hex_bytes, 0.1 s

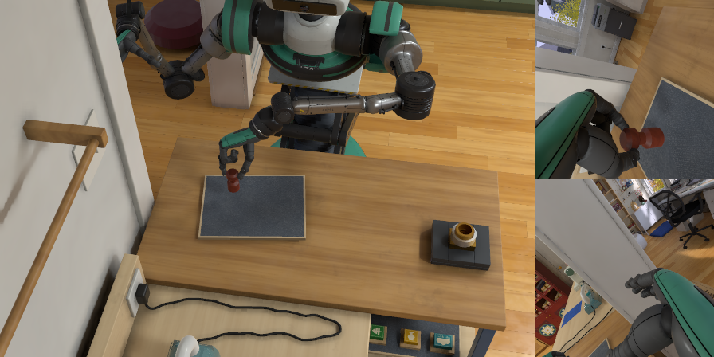R -362 1168 1367, 60 25 -76, -78 -3 -63, 96, tips 15 -12 123, 21 106 124, 4 106 125, -13 107 122, -28 104 102. L -122 1326 1164, -17 86 -47, 95 1 -33, 15, tips 15 -26 124, 15 -67 125, 6 -45 63, -10 -42 56, -22 -42 51. Base. Camera 1434, -2 76 65, 100 3 0

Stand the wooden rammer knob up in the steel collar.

8008008008008008000008008008008008008008008008008008008008008008007E392E7CB7D48097B2FEA800800800800800800800800800800800800800800800800800800
